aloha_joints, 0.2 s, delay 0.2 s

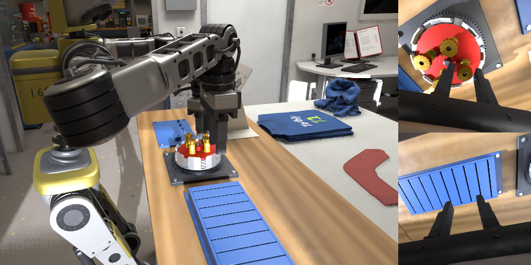R joints 80 102 -64 132 102 -100 43, 261 -384 202, 1 0 -100, 19 98 1, 40. L joints 90 -2 -95 89 -90 85 -140, 359 -95 103, 0 0 -100, 78 62 0, 34. Torso joints 434. Base. Camera -13 -915 468, 37 85 -37, 91 -41 -2
[1.570, -0.034, -1.654, 1.562, -1.571, 1.490, -2.446, 0.30, 1.394, 1.776, -1.118, 2.304, 1.788, -1.746, 0.748, 0.37, 0.434, 0.000, 0.000, 0.000]

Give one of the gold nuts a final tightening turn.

[1.569, -0.034, -1.653, 1.561, -1.570, 1.491, -1.551, 0.30, 1.394, 1.776, -1.118, 2.304, 1.788, -1.746, 0.748, 0.37, 0.434, 0.000, 0.000, 0.000]
